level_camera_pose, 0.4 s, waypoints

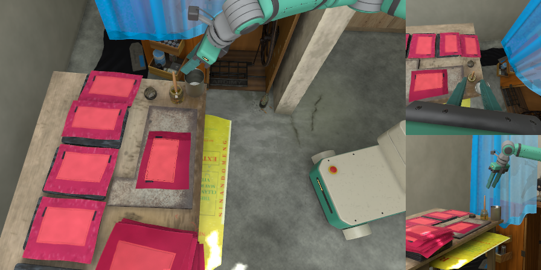R -41 696 535, -47 87 17, 35 0 94, 40. Camera 931, 0 92 40, 100 0 0
R490674384453587517535500594040

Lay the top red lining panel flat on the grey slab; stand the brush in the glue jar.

done
